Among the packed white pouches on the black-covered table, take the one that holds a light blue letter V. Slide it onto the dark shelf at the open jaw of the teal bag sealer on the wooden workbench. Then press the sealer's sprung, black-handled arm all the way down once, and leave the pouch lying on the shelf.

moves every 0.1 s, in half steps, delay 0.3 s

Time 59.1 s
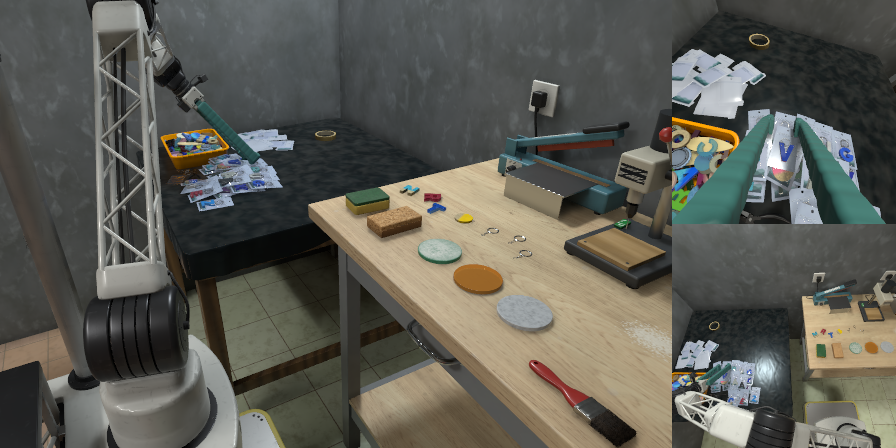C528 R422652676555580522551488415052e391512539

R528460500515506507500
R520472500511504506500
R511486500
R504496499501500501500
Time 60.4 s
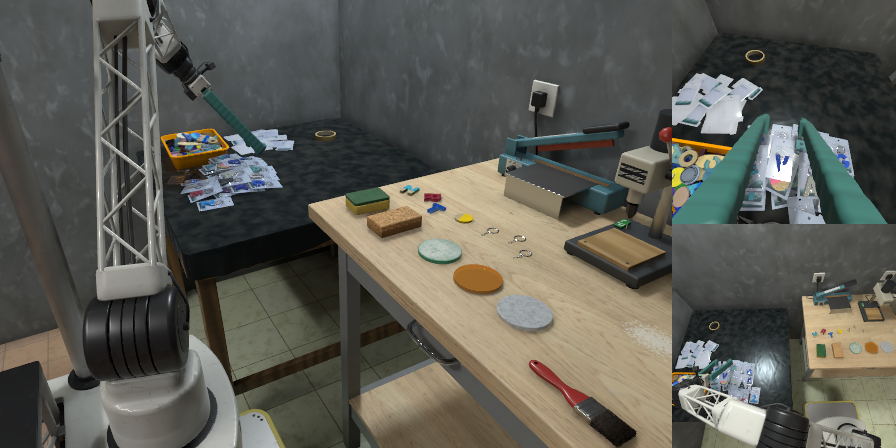C528 R428641677552581528548500412076e397504532

R426496458501498499500
R413498448500498497500
R412504449500498497460
R426516458499498499460
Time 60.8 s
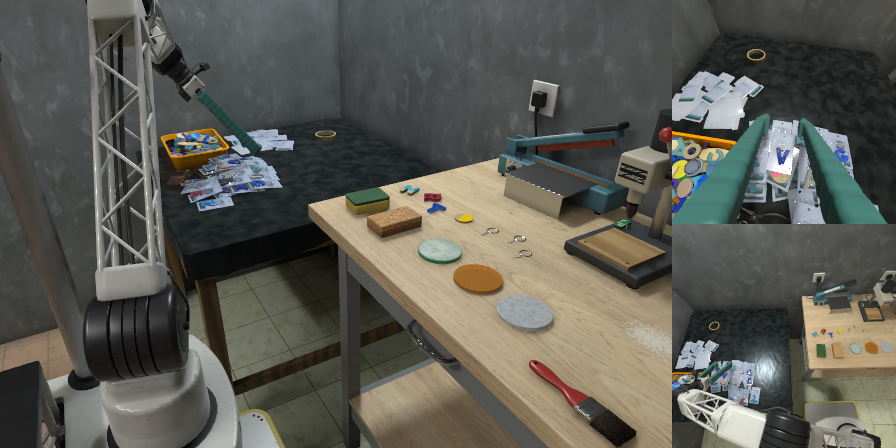C528 R422641674552580529549500413076e394502529

R447528468499500501460
R473532484
R492526494
R506514503
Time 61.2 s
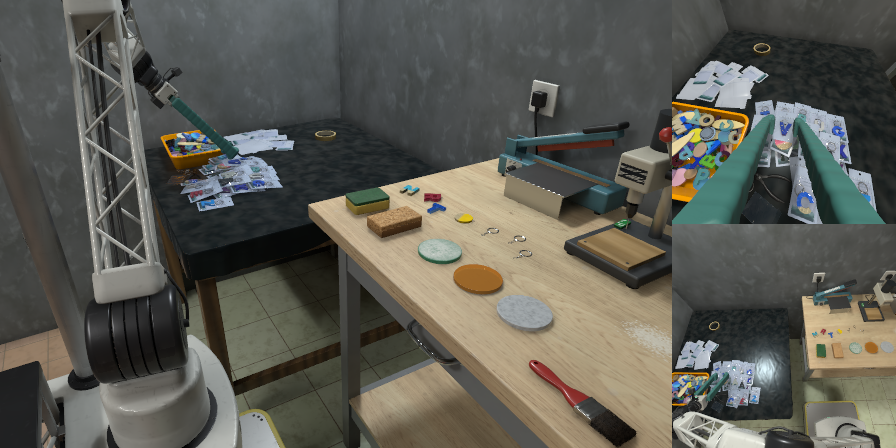C528 R405642664554578532551500414044e384499523

R514506509
R520500512
R522500512
R524500513
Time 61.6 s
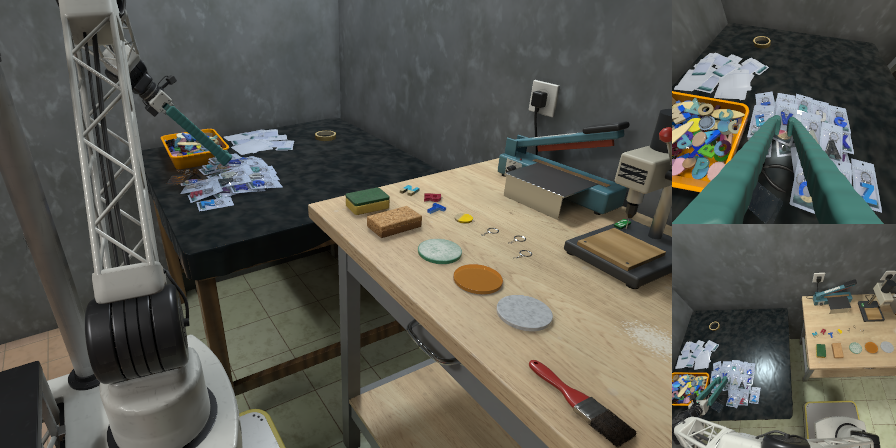C528 R402647662553579531550500414013e382500524

R524500513
R524502513
R522502512
R521504513
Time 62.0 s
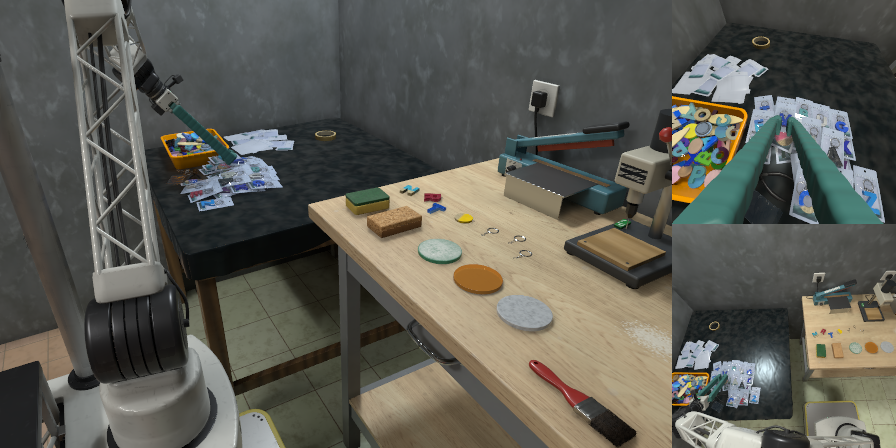C528 R406648665553579531550500414013e385501526

R521502513
R522502512
R518502510
hold
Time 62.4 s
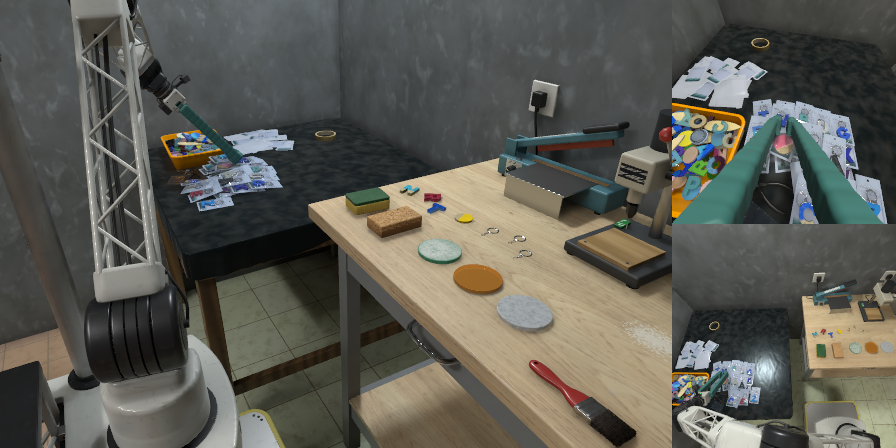C528 R411648668553579531550500414013e387502528

R501500501
hold
hold
R499488499
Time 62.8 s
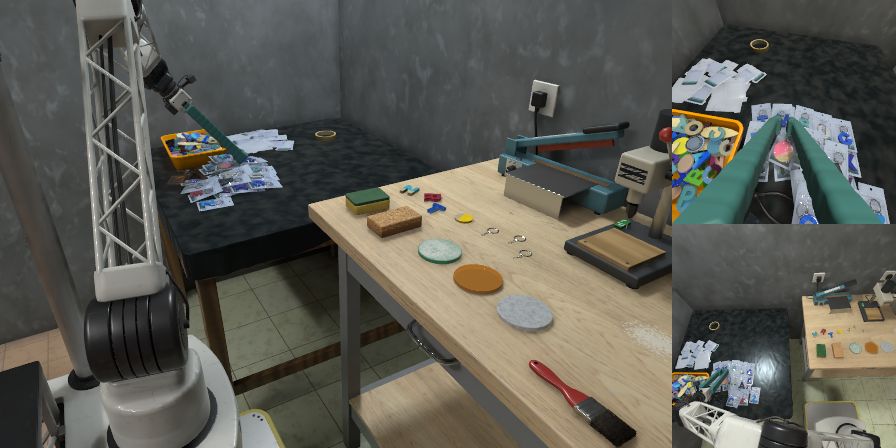C528 R414649670553579531550500414013e389503529

R501478499500498500514
R518470510
R541472525500498500538
R564480541500498500500
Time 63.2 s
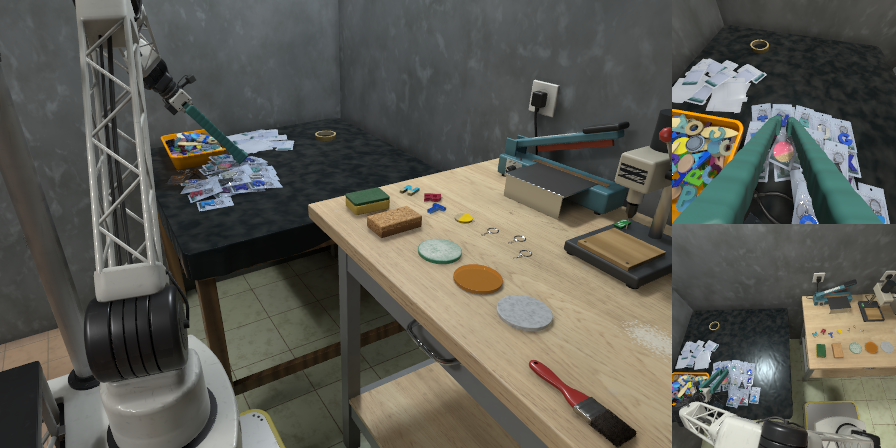C528 R414648670553579531550500414013e389502529

R581488550501496499540
R581496550501496499540
R570496544501496499540
R550496532501498499540
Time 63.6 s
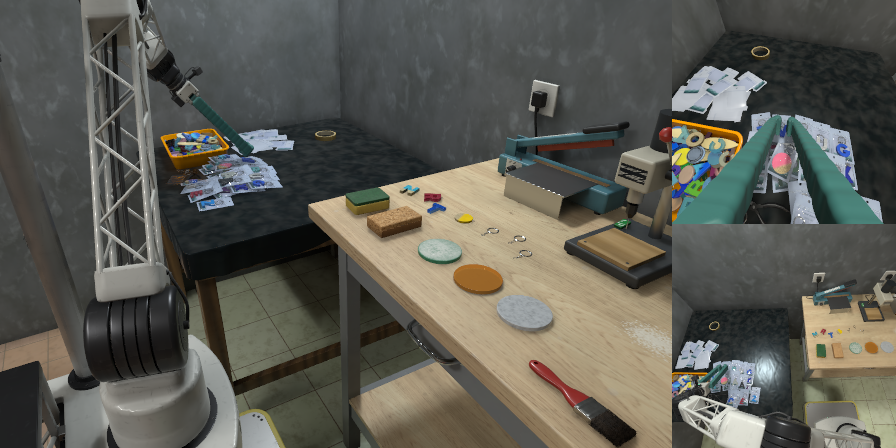C528 R421643674552579532552500414016e393502529

R532496519503498497535
R515498507
R504498501
hold
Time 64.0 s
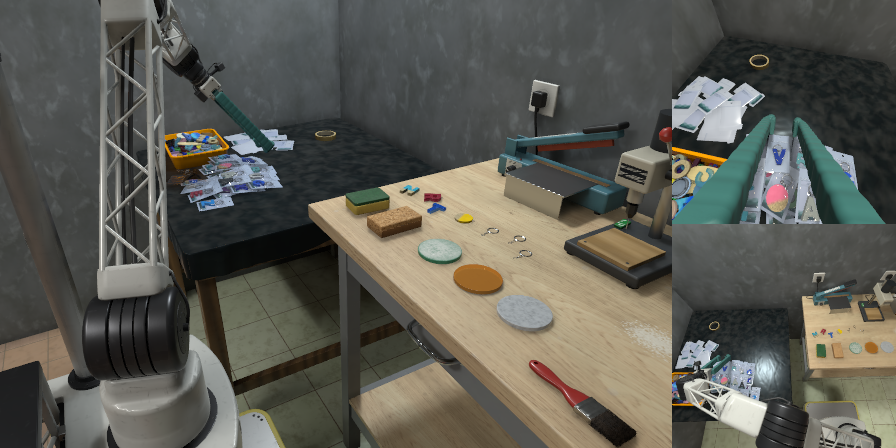C528 R436642684552580532553499415050e401505534

hold
hold
R500498500499496501500
R497498500496492504506
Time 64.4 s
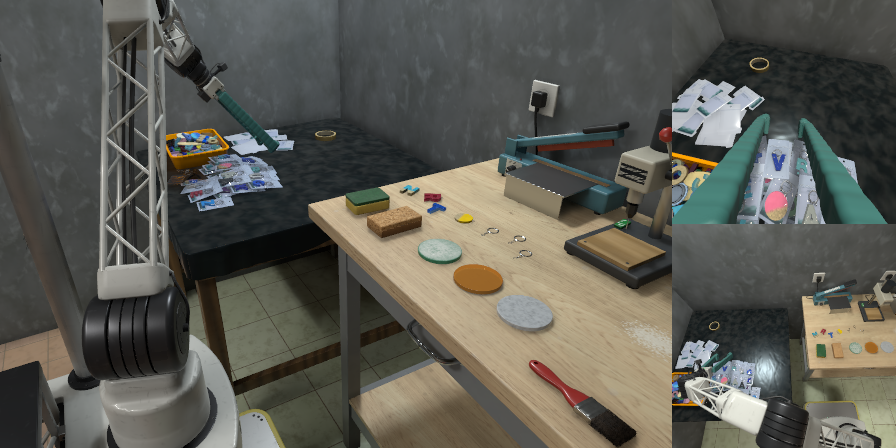C528 R438642685552579533554500416076e401505534

R494496497491484508500
R490494496488478511512
R490492496488472514500
R489494497487468515515
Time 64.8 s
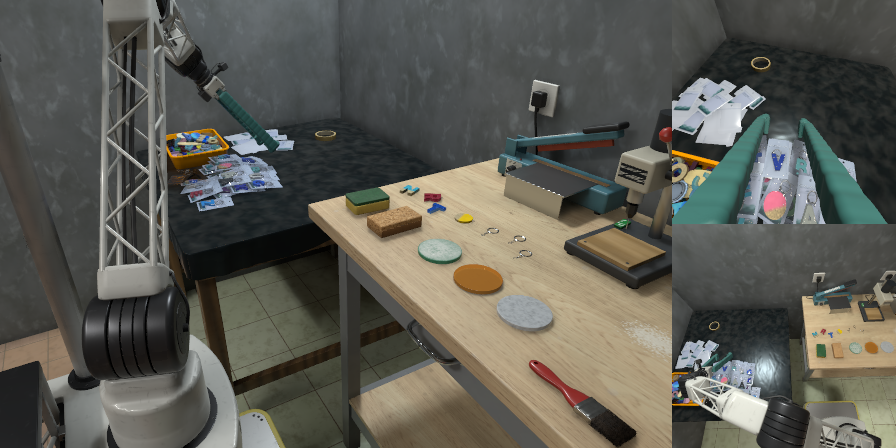C528 R438642685551579534556499417076e402504534

R489494497487466515500
R486492497487464515506
R487494496488464514500
R487496496491464514507
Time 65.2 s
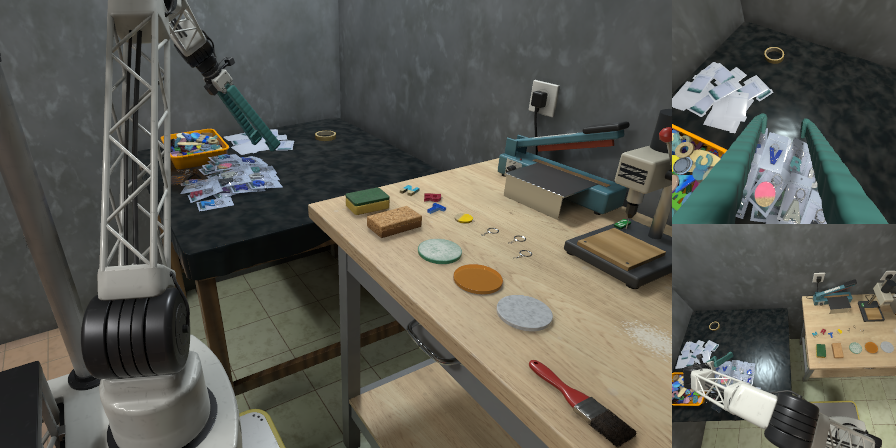C528 R436641684538586535571498429094e408500530

R487496496493464513500
R487496496494464514507
R486496497496462513500
R486496497497462511508
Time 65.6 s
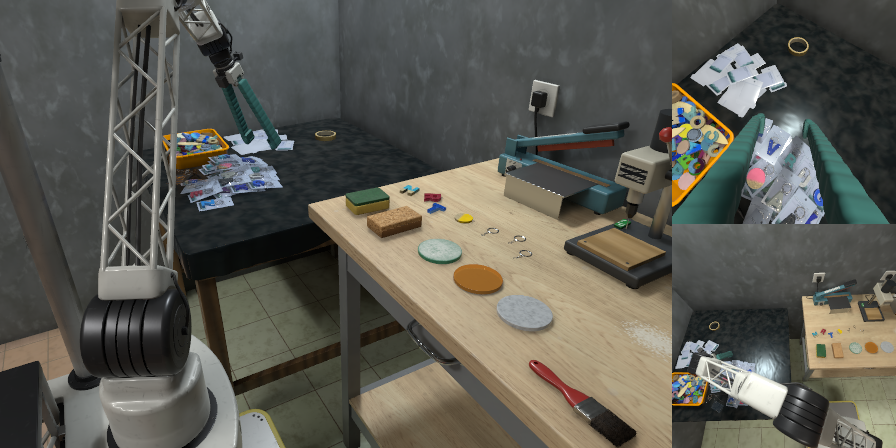C528 R432640683521591535587499450104e416497526

R486498497500462511500
R487500496503462511506
R487500496504462513500
R486500494505462511500
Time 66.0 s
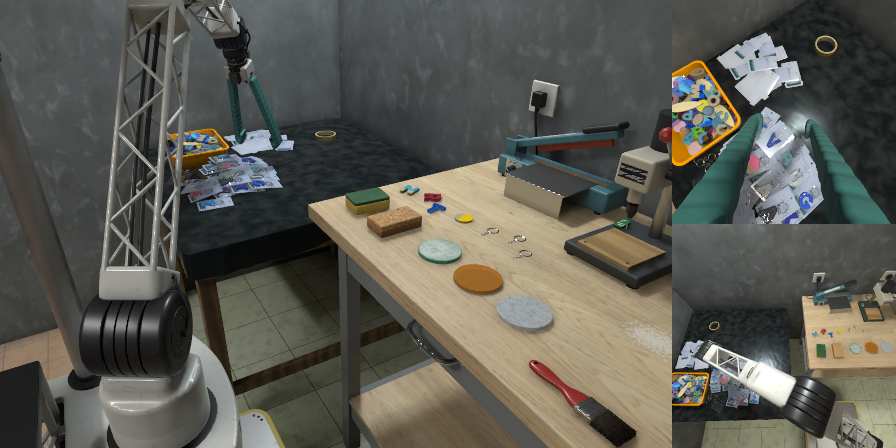C528 R430639683505593535597505474116e422496525

R487504496505464511500
R486502494508464511500
R487502496511464512500
R487500496513464513500
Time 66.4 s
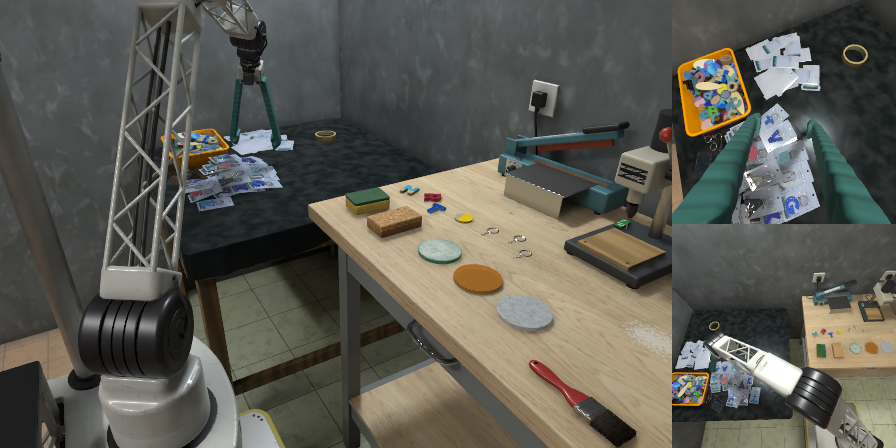C528 R427639682488592537599512501122e429495524

R489504497514464512500
R489506497514466512500
R487502496514470512500
R489502497514472512500
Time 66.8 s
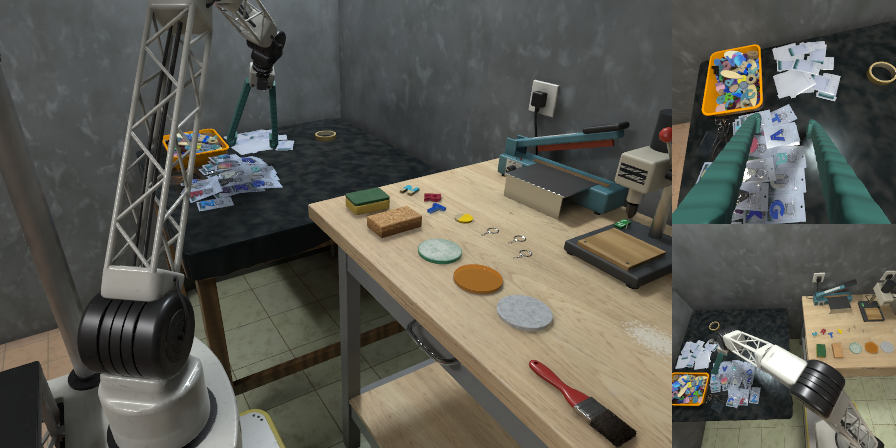C528 R424640681472588538594518528122e436496524

R493502498511480509500
R497502500507488507500
R499498499504494504500
hold
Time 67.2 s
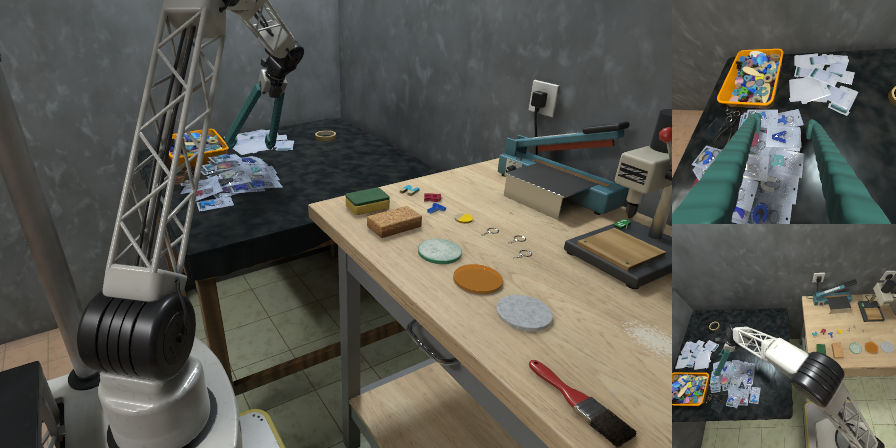C528 R421641681458582539584520550122e443499526

R499498499
hold
hold
R499508501501500501497
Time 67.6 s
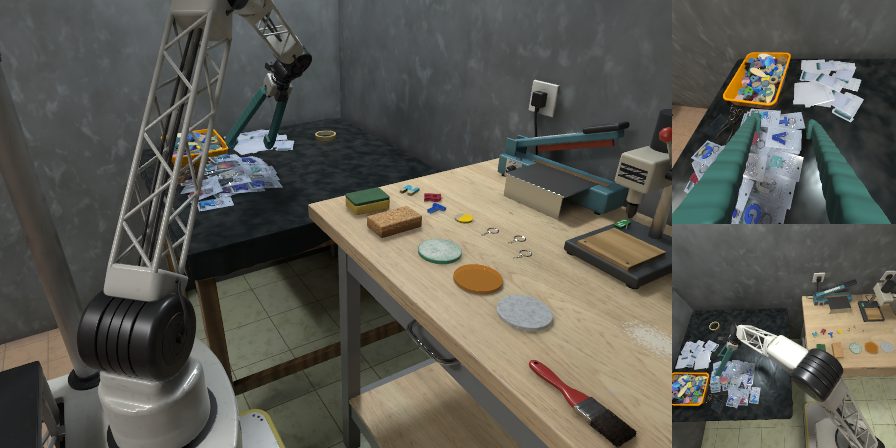C528 R421641681453579539581521555122e445500527

R496516501504502504491
R494530503510504507500
R494538503513504510490
R499542504510504507500
R499536504
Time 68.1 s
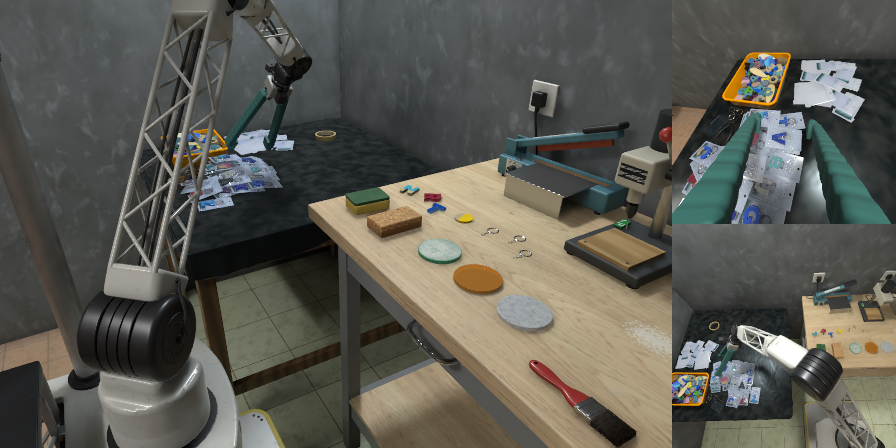C528 R421643681452578540581521555122e446500527

R497526503
R499522501
R499514499
R499508499
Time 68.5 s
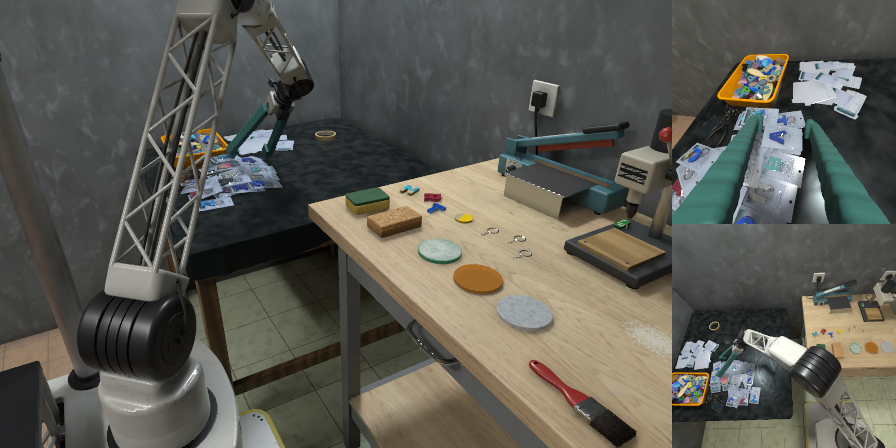C528 R420651682450573546581521555112e447502529

hold
R500502500
hold
hold
